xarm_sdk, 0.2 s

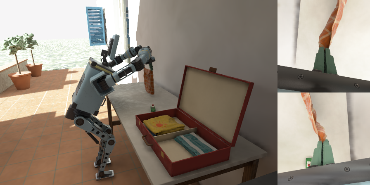R 606 -32 1129, 27 0 -96, 96 0 27, 2. L 604 217 1127, 26 1 -96, -96 -1 -26, 2. Base. Camera -104 -1738 1480, 30 90 -31, 95 -32 -3
right.set_servo_cartesian([605.7, -32.1, 1128.9, 164.3, 0.2, 89.9])
right.set_gripper_position(14)
left.set_servo_cartesian([604.4, 217.0, 1126.6, -164.7, 0.5, -89.5])
left.set_gripper_position(14)
base.move(0.0, 0.0, 0.0)

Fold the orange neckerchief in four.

right.set_servo_cartesian([606.2, -37.9, 1128.9, 164.3, 0.2, 89.9])
right.set_gripper_position(4)
left.set_servo_cartesian([604.4, 217.1, 1126.7, -164.7, 0.5, -89.5])
left.set_gripper_position(0)
base.move(0.0, -0.2, 0.0)
